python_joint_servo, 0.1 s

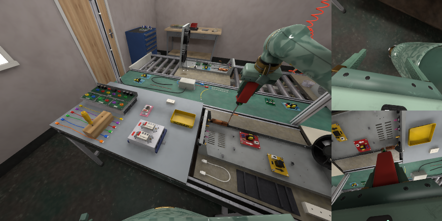R joints 84 57 -64 93 119 -125 96, 520 -379 1181, 21 -8 -97, 36 93 0, 42. L joints -16 55 -63 92 -28 -33 -80, 111 325 674, 37 -11 -92, -26 -97 1, 110. Torso joints 432. Base. Head -2 45. Camera 119 -4 1472, 71 -2 -71, -3 -100 0
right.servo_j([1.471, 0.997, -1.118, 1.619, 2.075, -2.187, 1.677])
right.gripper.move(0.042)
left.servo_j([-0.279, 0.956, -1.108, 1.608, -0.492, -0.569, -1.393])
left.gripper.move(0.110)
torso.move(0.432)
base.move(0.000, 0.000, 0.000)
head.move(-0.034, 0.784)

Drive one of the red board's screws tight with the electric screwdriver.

right.servo_j([1.474, 0.996, -1.119, 1.618, 2.078, -2.190, 1.680])
right.gripper.move(0.001)
left.servo_j([-0.279, 0.956, -1.108, 1.606, -0.493, -0.567, -1.392])
base.move(-0.012, -0.031, -0.015)
